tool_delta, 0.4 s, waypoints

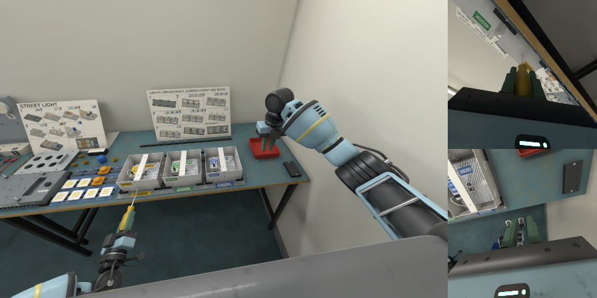R 183 419 475, -1 100 0, 99 1 14, 20. L -376 592 262, -13 0 99, -83 54 -11, 25. Base. Head -8 42. Camera 637, 0 67 74, 100 0 0

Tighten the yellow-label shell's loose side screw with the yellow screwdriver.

R500500500 L500500506500500500475 B500500500 E499499
